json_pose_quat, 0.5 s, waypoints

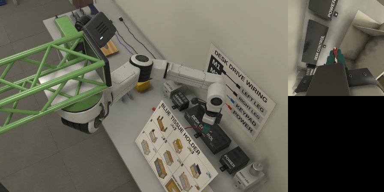R 834 -84 211, -7 -6 -100, -83 -55 9, 12. Base. Camera 221 -558 1370, 31 53 -79, 86 -51 0
{"arm": {"position": [0.834, -0.084, 0.211], "rotation": [0.044, 0.880, -0.473, -0.017], "gripper": 0.012}, "base": [0.000, 0.000, 0.000]}

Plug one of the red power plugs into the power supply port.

{"arm": {"position": [0.835, -0.186, 0.097], "rotation": [0.003, 0.980, -0.198, 0.001], "gripper": 0.000}}
